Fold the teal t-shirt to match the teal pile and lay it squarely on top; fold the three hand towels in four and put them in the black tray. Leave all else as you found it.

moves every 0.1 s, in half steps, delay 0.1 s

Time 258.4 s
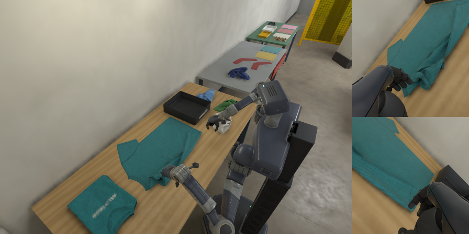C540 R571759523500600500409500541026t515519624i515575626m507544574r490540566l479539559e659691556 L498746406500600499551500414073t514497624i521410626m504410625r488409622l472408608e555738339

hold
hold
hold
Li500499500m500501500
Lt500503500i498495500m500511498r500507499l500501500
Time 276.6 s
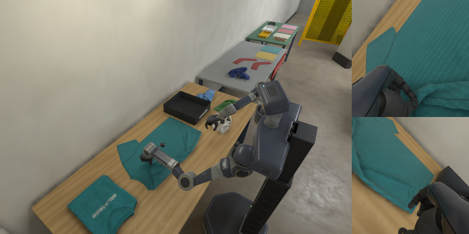C540 R567759526500600500408500539026t515519624i515575626m507544574r490540566l479539559e658691556 L456788464512598484557480420000t516459622i516446624m507455563r490457556l478458551e520740399

R428516546502486501500t500502500i500498500e454504508
R427522547502486501500e450512507
R428528546502486501500e450518507 L503498500
R429536544500484503500t500505499i500494499e445522503
R431544541500484503500t500503500i500497500e446532502
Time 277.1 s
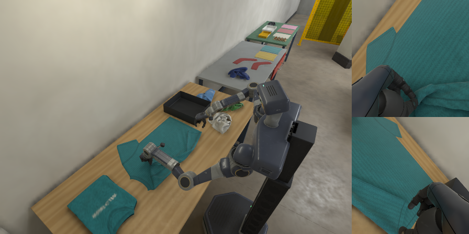C540 R547766539500600500404500526022t515521624i515573626m507544574r490540566l479539559e646693558 L455788465512598484557480420000t516459622i516446624m507455563r490457556l478458551e520740400

R438552536502484501500t500506499i500493499
R446560532500486500500t500501500i500499500
R455560526500488500500t500504499i500495499
R466554519500490503500t500499501i500502501
R481532508500494503500
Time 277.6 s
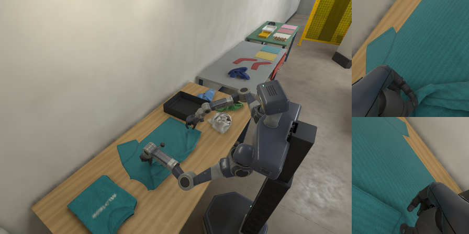C540 R532780548501600500401501514014t515526624i515567625m507544574r490540566l479539559e632704558 L455788465512598484557480420000t516459622i516446624m507455563r490457556l478458551e520740400

R496508502502498501500i500502500
R501498498
hold
hold
hold
hold
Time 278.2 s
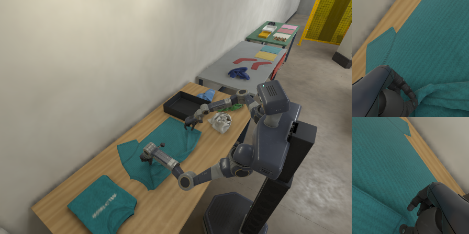C540 R529784549500600500401500511016t515525625i516568625m507544574r490540566l479539559e629707557 L455788465512598484557480420000t516459622i516446624m507455563r490457556l478458551e520740399

R502498497e493494500
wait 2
R501498498
hold
R500502500
R498512499
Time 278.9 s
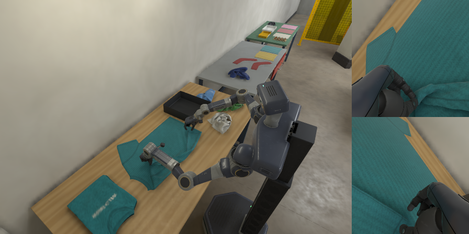C540 R529784549500600500401500511016t515525625i516568625m507544574r490540566l479539559e629706557 L455788465512598484557480420000t516459622i516446624m507455563r490457556l478458551e520740399

R497518498
R496520499
R497520500
R500518497
R501518498
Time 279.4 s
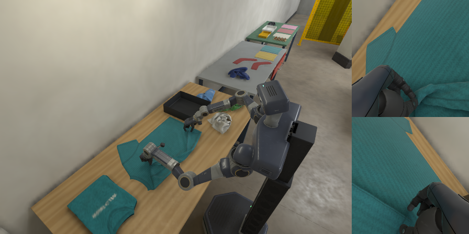C540 R528789549500600500401500511016t515525625i516568625m507544574r490540566l479539559e627710556 L455788465512598484557480420000t516459622i516446624m507455563r490457556l478458551e520740399

R503520500
R503516500
hold
hold
hold
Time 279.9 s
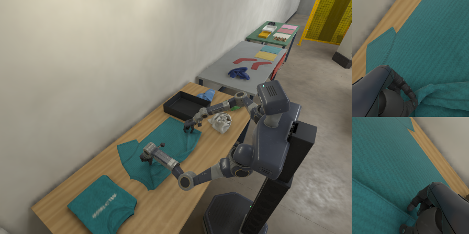C540 R528793549500600500401500511016t515525625i516568625m507544574r490540566l479539559e627713556 L455788465512598484557480420000t516459622i516446624m507455563r490457556l478458551e520740399

Rt500502499i500501500
R504502498t500508498i500495499
R507500498t502518495i502485496m500500497r500500497l500500498
R507500498t503527491i504475491
R506500499t504532485i505470485m500500497r500500497l501500497
R506498499m500500497r500500497
R507498498t503526487i504476487m500500497l501501498
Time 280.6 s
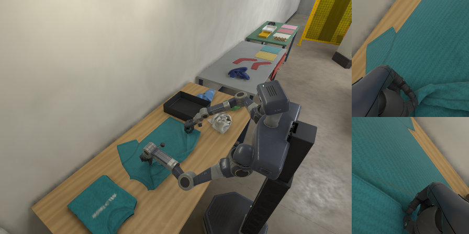C540 R529793549500600500401500511000t517541621i518555622m507544571r490540563l479539558e628713556 L455788465512598484557480420000t516459622i516446624m507455563r490457556l478458551e520740400

R507498498i504475487m500500497r500500497l500500498
R508500499t504527486i505473485m500500497l500500498
R510500500t504528485i506471484m500500497r500500497l500500498e502494501
Rt504529485m500500497l500501498
Ri506469482m500500497r499501498l500501498
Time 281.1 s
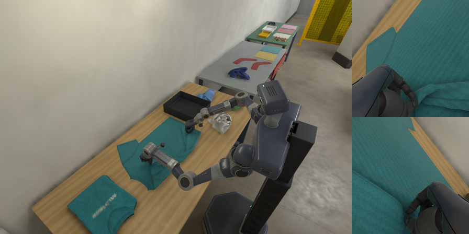C540 R531793549500600500401500511000t516543621i517556623m507544566r491540559l479540554e629712556 L455788465512598484557480420000t516459622i516446624m507455563r490457556l478458551e520740399

Rt505530484i507468482m500501498
Rt505531483i507467481l500501499
Rr500501499l500501499
Rt505532482i507466480
Rr500502499
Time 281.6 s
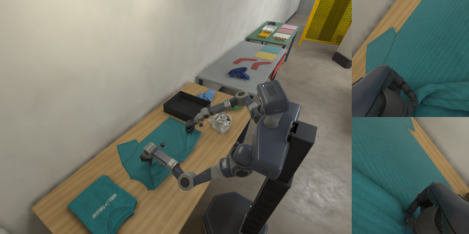C540 R531793549500600500401500511000t514544622i516556625m507545563r490542556l478542551e629712556 L455788465512598484557480420000t516459622i516446624m507455563r490457556l478458551e520740400

hold
Rt506533481i507465479
hold
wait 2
R507490498500502500500
R511480498500506500500
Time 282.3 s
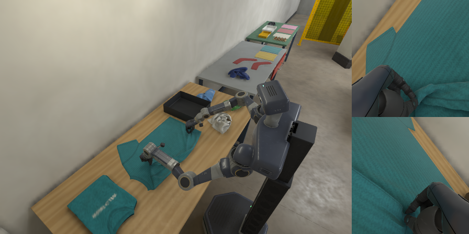C540 R531793549500600500401500511000t514544622i517556625m507545563r490543556l478542551e629712556 L455788465512598484557480420000t516459622i516446624m507455563r490457556l478458551e520740399

R513474500500506500500i507465478
R512474497500506500500
R512476497500506500500
R511478498500506500500
hold
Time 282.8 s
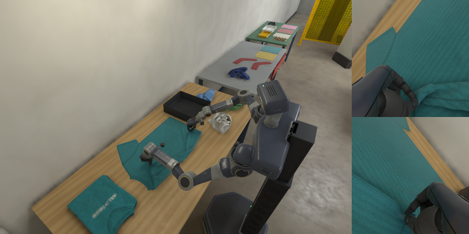C540 R534788548500600500401500516000t514544622i517556625m507545563r490543556l478542551e633708557 L455788465512598484557480420000t516459622i516446624m507455563r490457556l478458551e520740399

R503496500
hold
hold
hold
R510492497500502500500 L508484493
R517486498500506500500 L516470489503500502500
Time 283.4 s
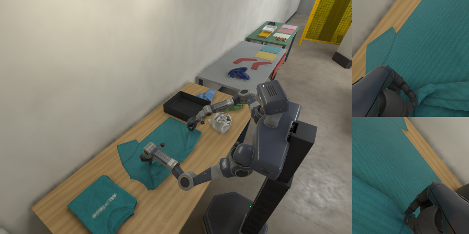C540 R535786549500600500402500518000t514544622i517556625m507545563r490543556l478542551e633708557 L455788465512598484557480420000t516459622i516446624m507455563r490457556l478458551e520740400

R520484497500506500500e513488502 L520462487505500504500
R521484496500506500500e513486502 L520460487503500502500
R521484498500508500500e516490502 L521462486503500502500
R524484498500508500500e519492502 L523462483505500504500
R525484497500508500500e519490502 L526460482505502504500
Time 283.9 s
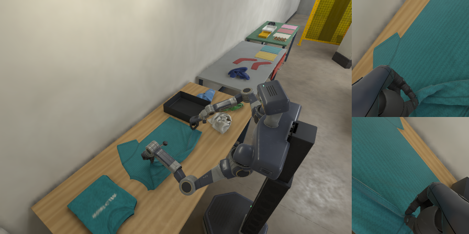C540 R539782548500600500403500524000t514544622i517556625m507545563r490543556l478542551e638705558 L460778462509599487557484420000t516459622i516446624m507455563r490457556l478458551e521743393

R525484497500508500500 L527460481505502504500
R524486495500508500500 L530464480506500502500
R525488497500510500500 L533466477506500502500
R526490495500510500500 L535468477505502504500
R528490493500508500500 L537470475503502502500
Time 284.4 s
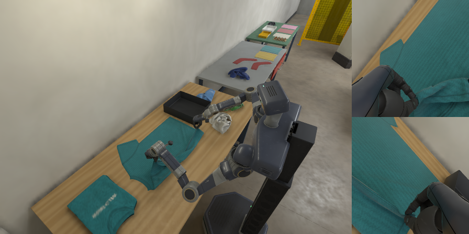C540 R546778548500600500405500532000t514544622i517555625m507545563r490543556l478542551e644703558 L467768456505600492558490419000t516459622i516446624m507455563r490457556l478458551e525747386

R528492493500508500500 L539470472504504501500
R526494495500510500500 L543470470504504501500e518510473
R528494493500510500500 L545472467503504502500
R528494493500508500500 L549474465503506502500
R528494493500508500500 L551476463504506501500
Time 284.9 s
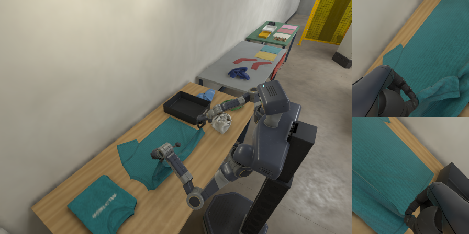C540 R553776546499600500408499540000t514544622i517555625m507545563r490543556l478542551e651703558 L478760449502600496555495417000t516459622i516446624m507455563r490457556l478458551e531751379

R529496492500510500500e512498497 L551480463504504501500
R527496491500510500500 L549484465503504502500
R527498491500510497500 L549490465502506501500
R528500489500508500500 L548498463503506500500
R530502487500506500500 L547504465501506498500
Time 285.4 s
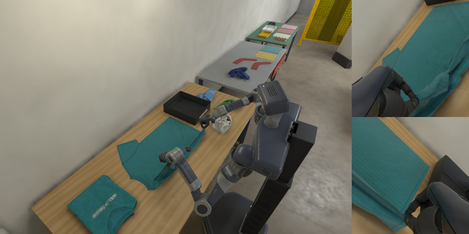C540 R561775544500600500413500549000t514544622i517556625m507545563r490543556l478542551e656704557 L492755439500600500551500414000t516459622i516446624m507455563r490457556l478458551e540757374

R531504486500506500500 L547510468500506500500e542520487
R528508486500506500500 L547516468500506500500
R528510486500506500500 L545520467498506499500
R528512486 L544524468498506499500
R528512486500504500500 L541526469500506500500
